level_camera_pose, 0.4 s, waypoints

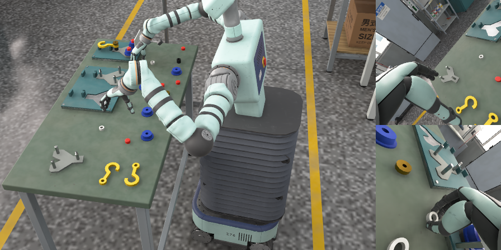R -277 1209 1856, 0 100 0, -87 0 -49, 15, tips 13 23 104, 18 52 105, 3 49 105. L -261 934 1146, 0 100 0, 96 0 -26, 81, tips 13 10 103, 18 -89 104, 3 -89 105. Base. Camera 2022, -1 66 75, 100 2 0
R431802714500600500413500451015t500500500i500500500m500500500 L435734536500600500596500474081t500500500i500500500m500500500 B500500500

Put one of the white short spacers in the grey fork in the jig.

R431793714500600500413500451001t501508498i500495498m500498499 B500501500
